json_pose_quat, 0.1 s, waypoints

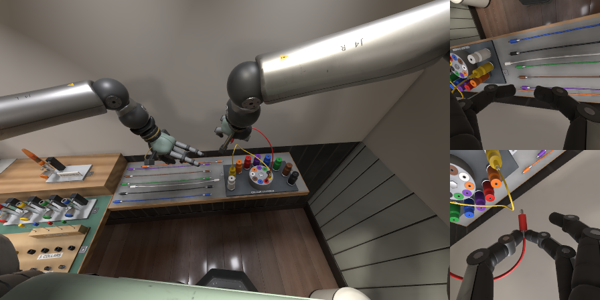R 572 11 1139, 58 7 -81, 27 92 28, 1, tips 0 -12 144, 23 41 147, 0 7 145, -23 41 147. L 500 222 1041, 3 -35 -94, 12 93 -34, 23, tips 0 21 129, 23 -103 129, 0 -19 131, -23 -103 129. Base. Camera 136 9 1513, 69 6 -72, 8 -100 0
{"right": {"position": [0.572, 0.011, 1.139], "rotation": [0.295, 0.175, 0.935, 0.093], "gripper": 0.001, "thumb": [0.000, -0.012, 0.144], "index": [0.023, 0.041, 0.147], "middle": [0.000, 0.007, 0.145], "ring": [-0.023, 0.041, 0.147]}, "left": {"position": [0.500, 0.222, 1.041], "rotation": [0.026, 0.055, 0.983, -0.176], "gripper": 0.023, "thumb": [0.000, 0.021, 0.129], "index": [0.023, -0.103, 0.129], "middle": [0.000, -0.019, 0.131], "ring": [-0.023, -0.103, 0.129]}, "base": [0.000, 0.000, 0.000]}

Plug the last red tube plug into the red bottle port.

{"right": {"position": [0.560, 0.023, 1.135], "rotation": [0.308, 0.175, 0.925, 0.134], "gripper": 0.000, "thumb": [0.000, -0.006, 0.142], "index": [0.023, 0.041, 0.146], "middle": [0.000, 0.001, 0.143], "ring": [-0.023, 0.043, 0.147]}, "left": {"position": [0.495, 0.229, 1.054], "rotation": [0.024, -0.062, 0.975, -0.210], "middle": [0.000, -0.020, 0.130], "ring": [-0.023, -0.102, 0.129]}, "base": [0.000, 0.001, 0.000]}
